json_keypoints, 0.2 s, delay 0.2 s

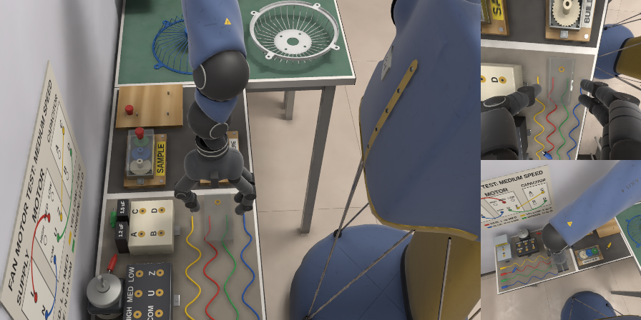R 481 151 69, -2 0 -100, -99 -12 2, 69, tips 0 -47 176, 15 45 178, -15 45 178. Base. Camera 403 840 1093, 3 -62 -79, -100 -5 0
{"arm": {"points": [484.0, 151.7, 189.2, 525.3, 156.5, 68.1, 436.7, 146.2, 70.4], "thumb": [0.0, -46.7, 176.3], "index": [15.2, 44.9, 178.3], "middle": [-15.2, 45.2, 178.1]}, "base": [0.0, 0.0, 0.000]}

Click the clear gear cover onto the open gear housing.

{"arm": {"points": [484.1, 152.9, 148.5, 525.8, 157.8, 27.4, 436.6, 147.3, 29.6], "thumb": [0.0, -47.0, 176.4], "index": [15.2, 45.3, 178.4], "middle": [-15.2, 45.6, 178.1]}}
